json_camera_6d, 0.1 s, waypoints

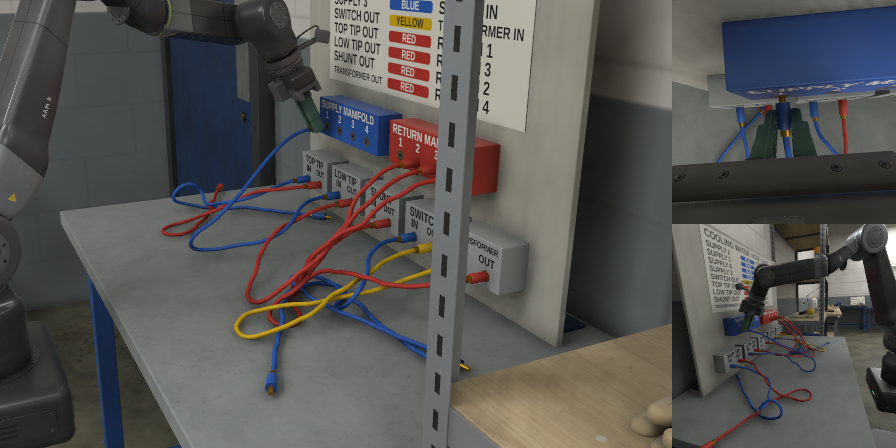R -40 -192 1488, 39 78 48, 46 28 -84, 13. Base. Camera 498, 1 -95 -31
{"arm": {"position": [-0.040, -0.192, 1.488], "rotation": [0.796, -0.552, 0.248, 0.459, 0.284, -0.842], "gripper": 0.013}, "base": [0.000, 0.000, 0.000]}

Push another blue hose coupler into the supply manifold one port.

{"arm": {"position": [-0.033, -0.194, 1.491], "rotation": [0.805, -0.541, 0.245, 0.450, 0.287, -0.845], "gripper": 0.000}, "base": [0.000, 0.000, 0.000]}
